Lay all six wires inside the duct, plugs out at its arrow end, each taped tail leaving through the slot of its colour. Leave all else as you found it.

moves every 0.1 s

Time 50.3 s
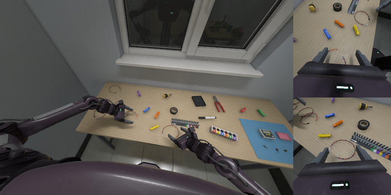C551 R546661308466565568589500545083e614595199 L477659335568572509511502401084e385582272

R458515500501509500460 L506514500496501503460
R464516500501508500460 L502506499499501502460
R474513499501506500460 L501501499500500501460
R484509498501504500469e488511506 L501500499500500500460
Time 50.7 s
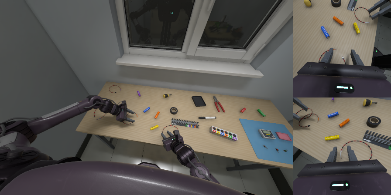C551 R533667308473565571593500535032e598610197 L478662335567574507510500401057e388586275

R494505499 L501499499500500500460
R500502500 L501499499500500501473
hold
L500499499
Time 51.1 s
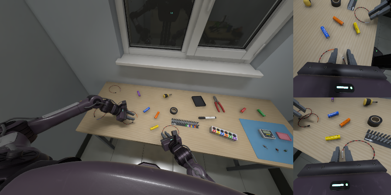C551 R531669309474564572594499534016e597611199 L478662335566575507510500401021e388586275

hold
hold
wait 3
L501499498
R501500499
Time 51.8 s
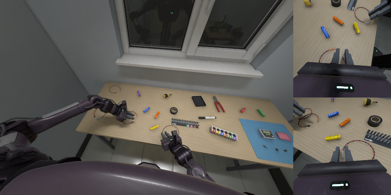C551 R531668309474564572594499534016e597611199 L478662335566575507510500401016e388585275

hold
hold
hold
R500504502
R499510505
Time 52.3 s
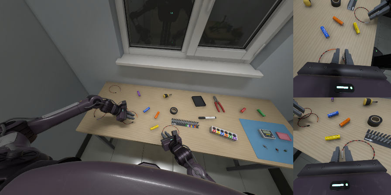C551 R531669309474564572594499534016e597611199 L478662335566575507510500401016e388585275

R498514507500500501500e499506512 L500499499
R498515507500500501495e502505516
R500512505e501504512
R500507501e499502505
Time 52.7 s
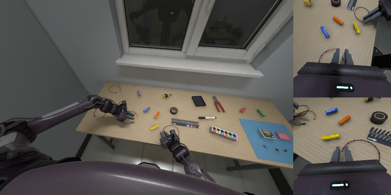C551 R530675312474564572594500534016e597613204 L478662335566575507510500401016e388585275

R500503498500500500497e499501502
R500501498
R500501499500500500497
hold
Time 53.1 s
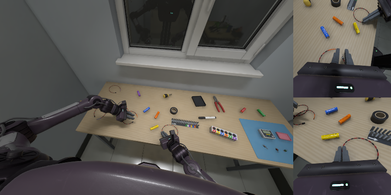C551 R530676312474564572594500534003e597613205 L478662335566575507510500401016e388585275

R500501499
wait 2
R501497499499500500505
R502492499
R503483500500499500500
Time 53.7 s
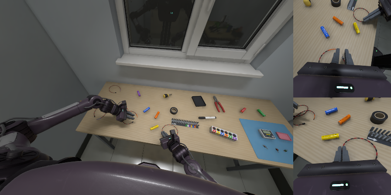C551 R530675312474564572594500534003e597613204 L478662335566575507510500401016e388585275

R504477499501498500500
R507469499501496501500
R509463499500495501500
R510458498500494500500
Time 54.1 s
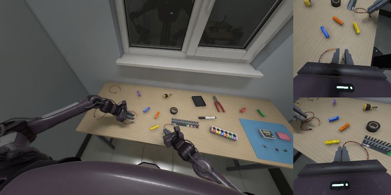C551 R533662312470564571592501539003e606607205 L478662335566575507510500401016e388585275

R510455496500492500500e528475505 L501499499
R510455491500491500500 L503499498
R510459486500491500500 L506499498
R510467480500491500500 L512499497500501500500
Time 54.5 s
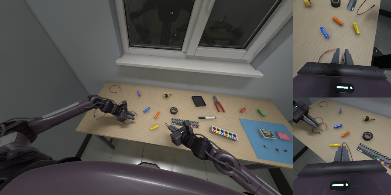C551 R537642309462564567587500550003e619592207 L479662335566575507510500401016e388586275

R509476475500491500500 L520499495500502500500
R509488475500491500500 L529499494500503500500
R509499479500490500500 L536498493500504500500
R512510488500490500500 L542498493500505500500
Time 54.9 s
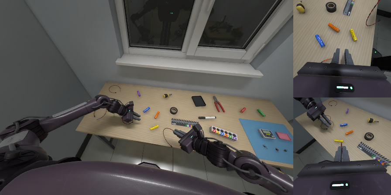C551 R541636299452564560578500562003e630567211 L491662333567574504506500400016e394591279

R516518497500491500500 L546498492500505500500
R520523507501492501500 L548498491500505500500
R524527516501493500500 L548498490501506500500
R525528522500495500500 L548498490501506500500
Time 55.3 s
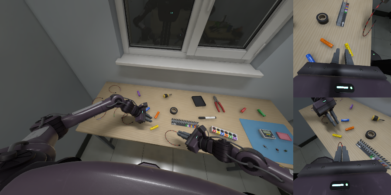C551 R550646302445564554570500572003e630568210 L513661329567574498497500400016e407597287

R525528524499496500500 L548499491500505500500
R523531524 L546503492500505500500
R520534523500499500500 L544507492500505500500
R517534519 L538509492500505500500
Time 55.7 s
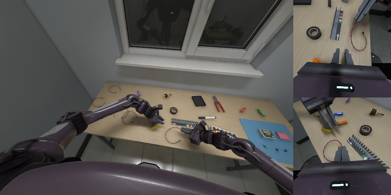C551 R560661313442564551567501574003e624585212 L534663325566575492489500401016e423601294

R514532515500500499500 L532509493500504500500
R509527511 L524509494500503499500
R506521507 L517508496501502499500
R504515504 L509505497501501500500
